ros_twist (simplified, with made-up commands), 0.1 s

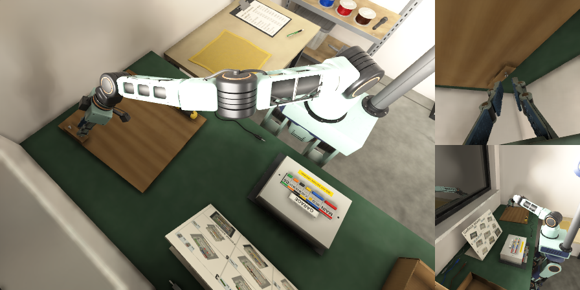R 614 -619 75, 52 -45 -72, 65 76 0, 22. Base. Camera 614 -38 755, -36 -23 -91, -64 77 6

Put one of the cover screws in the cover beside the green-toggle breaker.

twist: {linear: {x: 0.048, y: -0.048, z: -0.071}, angular: {x: 0.00, y: 0.00, z: 0.00}}
gripper: {position: 0.022}
cmd_vel: {linear: {x: 0.000, y: 0.000}, angular: {z: 0.00}}
